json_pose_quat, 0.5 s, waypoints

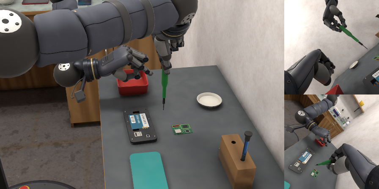R 509 -109 1063, 13 8 -99, -28 96 4, 3, tips 16 34 124, 16 59 125, 6 45 63, -10 43 56, -22 42 50. L 462 19 969, 83 26 -49, -51 2 -86, 0, tips 21 -44 80, 18 -48 125, 6 -43 74, -10 -40 67, -22 -39 60. Base. Camera 509 -868 1489, -6 83 -56, 100 7 -1
{"right": {"position": [0.509, -0.109, 1.063], "rotation": [0.071, -0.137, 0.988, 0.030], "gripper": 0.003, "thumb": [0.016, 0.034, 0.124], "index": [0.016, 0.059, 0.125], "middle": [0.006, 0.045, 0.063], "ring": [-0.010, 0.043, 0.056], "little": [-0.022, 0.042, 0.050]}, "left": {"position": [0.462, 0.019, 0.969], "rotation": [0.430, -0.648, 0.570, -0.264], "gripper": 0.000, "thumb": [0.021, -0.044, 0.080], "index": [0.018, -0.048, 0.125], "middle": [0.006, -0.043, 0.074], "ring": [-0.010, -0.040, 0.067], "little": [-0.022, -0.039, 0.060]}, "base": [0.000, 0.000, 0.000]}

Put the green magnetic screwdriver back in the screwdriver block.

{"right": {"position": [0.580, -0.163, 1.092], "rotation": [0.079, 0.229, 0.970, 0.001], "gripper": 0.000, "thumb": [0.017, 0.052, 0.118], "index": [0.019, 0.040, 0.118], "ring": [-0.011, 0.042, 0.056]}, "left": {"position": [0.472, 0.006, 0.976], "rotation": [0.418, -0.623, 0.598, -0.282], "index": [0.017, -0.048, 0.124], "middle": [0.006, -0.043, 0.075]}}
